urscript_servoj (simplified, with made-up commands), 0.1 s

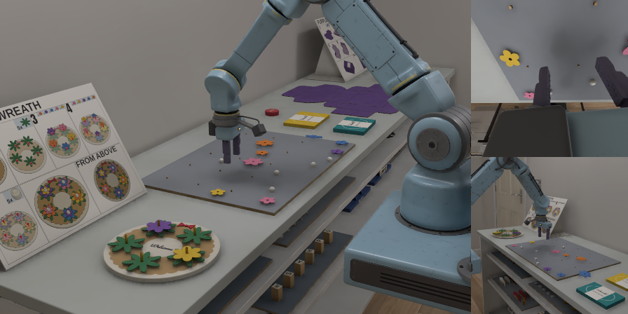R joints 10 39 11 104 -22 45 -15, 570 -13 75, 0 1 -100, 19 -98 -1, 58. Torso joints 493. Base. Camera -142 1138 563, 48 -81 -34, -86 -51 -3
servoj([0.1691, 0.6769, 0.1983, 1.8114, -0.3902, 0.7832, -0.2585])
rq_move(49)
set_torso([0.493])
set_base([0.000, 0.000, 0.0000])

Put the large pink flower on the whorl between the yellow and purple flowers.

servoj([0.2705, 0.6921, 0.2019, 1.7849, -0.3994, 0.7986, -0.3676])
set_base([0.000, 0.000, 0.0001])
